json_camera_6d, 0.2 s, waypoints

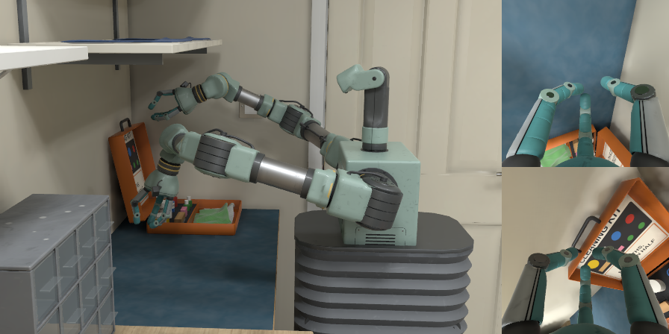R -322 -183 2110, -92 37 14, 39 90 17, 27, tips 0 -22 147, 18 10 147, -18 11 147. L -275 149 1715, -34 91 22, -85 -20 -48, 23, tips 0 35 147, 10 -6 146, -10 -6 147. Base. Camera 643, 0 -98 -21
{"right": {"position": [-0.322, -0.183, 2.110], "rotation": [0.061, -0.214, 0.975, 0.391, 0.904, 0.174], "gripper": 0.027, "thumb": [0.000, -0.022, 0.147], "index": [0.018, 0.010, 0.147], "middle": [-0.018, 0.011, 0.147]}, "left": {"position": [-0.275, 0.149, 1.715], "rotation": [0.397, 0.356, -0.846, -0.852, -0.200, -0.484], "gripper": 0.023, "thumb": [0.000, 0.035, 0.147], "index": [0.010, -0.006, 0.146], "middle": [-0.010, -0.006, 0.147]}, "base": [0.000, 0.000, 0.000]}

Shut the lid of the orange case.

{"right": {"position": [-0.326, -0.188, 2.109], "rotation": [0.061, -0.208, 0.976, 0.372, 0.912, 0.171], "gripper": 0.027, "thumb": [0.000, -0.022, 0.147], "index": [0.019, 0.010, 0.147], "middle": [-0.018, 0.011, 0.147]}, "left": {"position": [-0.275, 0.148, 1.715], "rotation": [0.397, 0.356, -0.846, -0.852, -0.200, -0.484], "gripper": 0.023, "thumb": [0.000, 0.035, 0.147], "index": [0.010, -0.006, 0.147], "middle": [-0.010, -0.006, 0.147]}, "base": [0.000, 0.000, 0.000]}
